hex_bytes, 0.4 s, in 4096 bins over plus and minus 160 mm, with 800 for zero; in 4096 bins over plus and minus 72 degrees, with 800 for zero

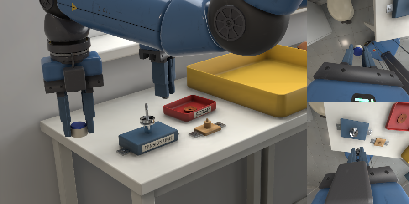R 5 343 982, 0 100 0, 54 0 84, 13. L -148 342 808, 0 100 0, 97 0 26, 28. Base. Camera 472, -2 35 94, 100 5 0

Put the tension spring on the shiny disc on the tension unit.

9D37B7882800800800FFF800800800800800800FFF800800800
